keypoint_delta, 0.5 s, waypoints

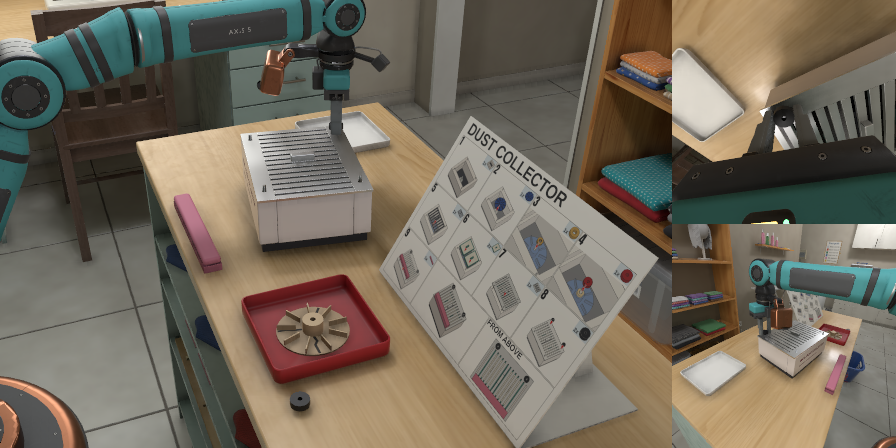R 4 643 1372, 0 100 0, 1 0 -100, 27. Camera 775, 0 54 84, 100 -1 0

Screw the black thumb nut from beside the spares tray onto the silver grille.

R499502500509499472492499528
